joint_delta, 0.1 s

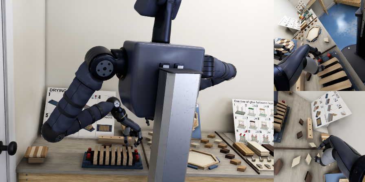R joints 79 66 -119 128 29 -33 49, 389 -186 992, 0 0 -100, 73 68 0, 15, tips 15 26 124, 15 68 126, 6 43 74, -10 40 66, -21 39 59. L joints 13 31 -59 127 49 -74 -36, 232 3 962, 0 0 -100, 23 97 0, 27, tips 15 -26 125, 24 -68 126, 6 -67 126, -10 -40 66, -21 -40 60. Torso joints 878. Base. Camera -812 469 1491, 89 -40 -22, -39 -92 9

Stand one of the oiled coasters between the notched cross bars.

R500503499500500503499499t500500500i500500500m500500500r500500500l500500500 L501498499501498497503499t500500500i500500500m500500500r500499500l500500500 B500500480
